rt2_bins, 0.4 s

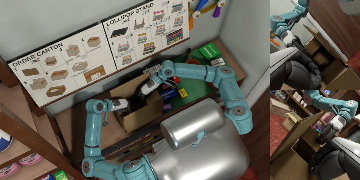R 432 -4 182, 0 16 -99, 0 99 16, 0, tips 16 47 119, 21 57 124, 4 57 124. L 420 136 183, 0 -15 -99, 1 99 -15, 0, tips 16 -43 120, 21 -55 123, 4 -59 124. Base. Camera -154 285 1648, 40 -16 -90, -46 -89 -5

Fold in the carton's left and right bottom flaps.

0 128 130 129 129 128 129 255 128 129 128 128 126 128 129 128 128 128 126 130 127 127 128 254 129 123 127 128 131 127 128 129 128 128 128 128
